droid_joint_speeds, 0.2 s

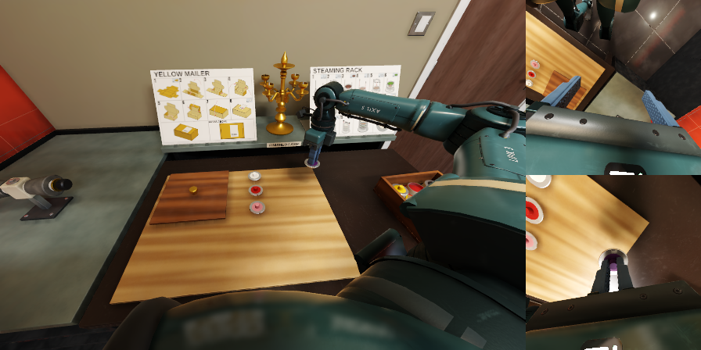R joints 92 76 -91 97 -89 90 1, 434 -432 123, 1 0 -100, 34 -94 0, 14. L joints 4 136 39 113 150 -100 45, 263 235 419, 0 0 -100, 0 100 0, 110. Torso joints 331. Base. Head -30 42. Camera 102 -42 485, 64 -37 -67, -50 -87 0

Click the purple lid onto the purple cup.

[-0.06, 0.87, 0.08, 0.45, -0.06, 0.03, -0.44, 1.00, 0.00, 0.00, 0.00, 0.00, 0.00, 0.00, 0.00, 0.00, 0.000, 0.000, 0.000, 0.00, 0.00, 0.00]
